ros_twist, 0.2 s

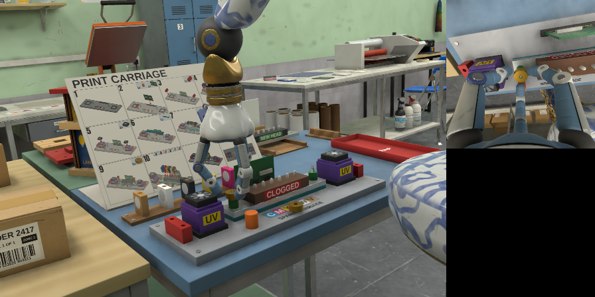R 397 289 55, 0 -1 -100, -62 -78 0, 33, tips 0 -25 146, 21 12 146, -21 12 146. Base. Camera -181 703 304, 80 -55 -24, -59 -81 -8

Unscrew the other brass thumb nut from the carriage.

twist: {linear: {x: 0.001, y: -0.004, z: -0.012}, angular: {x: 0.00, y: 0.00, z: 0.00}}
gripper: {position: 0.033}
thumb: {thumb_x: 0.000, thumb_y: 0.000, thumb_z: 0.000}
index: {index_x: 0.000, index_y: 0.000, index_z: 0.000}
middle: {middle_x: 0.000, middle_y: 0.000, middle_z: 0.000}
cmd_vel: {linear: {x: 0.000, y: 0.000}, angular: {z: 0.00}}
